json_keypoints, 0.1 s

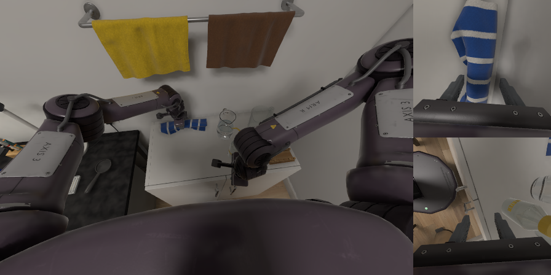R 302 -140 483, 26 0 -97, 95 -18 25, 48. L 656 81 408, 38 1 -93, 92 2 38, 70. Base. Camera 126 -9 1040, 53 -6 -84, -11 -99 0
{"right": {"points": [270.9, -140.8, 599.4, 269.3, -134.3, 474.8, 334.2, -146.6, 492.0]}, "left": {"points": [610.0, 79.9, 519.3, 697.1, 82.1, 425.3, 614.0, 80.1, 391.2]}, "base": [0.0, 0.0, 0.000]}

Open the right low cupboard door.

{"right": {"points": [271.0, -140.9, 599.6, 269.4, -134.3, 475.0, 334.3, -146.6, 492.3]}, "left": {"points": [599.9, 82.6, 539.9, 686.1, 85.0, 445.0, 602.6, 83.1, 411.7]}, "base": [0.2, 0.0, 0.000]}
